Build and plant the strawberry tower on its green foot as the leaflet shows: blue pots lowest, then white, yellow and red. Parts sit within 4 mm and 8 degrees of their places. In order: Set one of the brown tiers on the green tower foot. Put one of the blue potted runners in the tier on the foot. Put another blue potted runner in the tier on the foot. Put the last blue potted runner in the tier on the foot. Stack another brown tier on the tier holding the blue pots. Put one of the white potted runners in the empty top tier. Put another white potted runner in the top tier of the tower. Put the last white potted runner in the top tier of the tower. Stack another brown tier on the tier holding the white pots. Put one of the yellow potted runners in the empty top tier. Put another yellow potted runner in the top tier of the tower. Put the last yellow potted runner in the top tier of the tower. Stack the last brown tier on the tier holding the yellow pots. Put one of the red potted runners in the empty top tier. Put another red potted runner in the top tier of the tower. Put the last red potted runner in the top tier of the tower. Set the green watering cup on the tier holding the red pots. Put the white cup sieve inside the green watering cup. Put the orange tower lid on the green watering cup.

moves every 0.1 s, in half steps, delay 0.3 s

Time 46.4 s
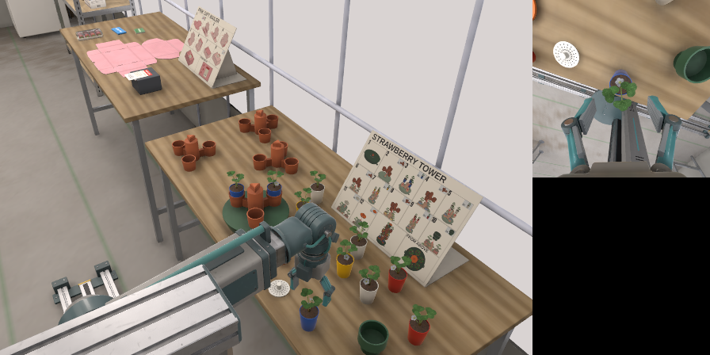C537 R525732429500600500587500450078e505676414

R499524503500464500500
R500540500
R500562500
R500574500
R500570500
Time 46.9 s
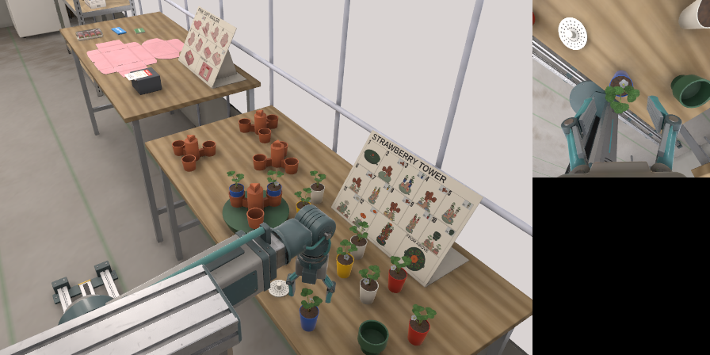C537 R525735429500600500598500480078e505679414

R500556500500500500468
R500536500
R500522500
hold
hold
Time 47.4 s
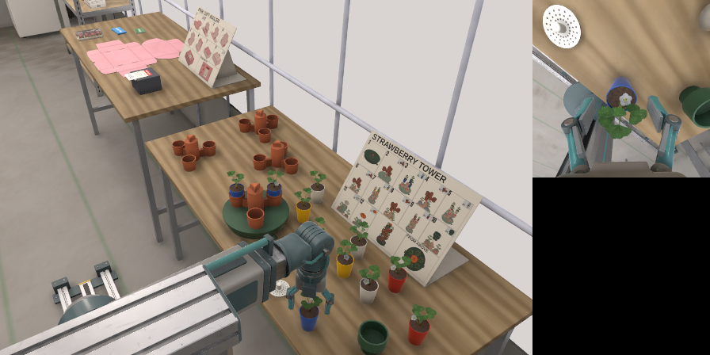C537 R525748429500600500598500482076e505689414

hold
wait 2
R497482510
R495464526
R489452560
R484450594
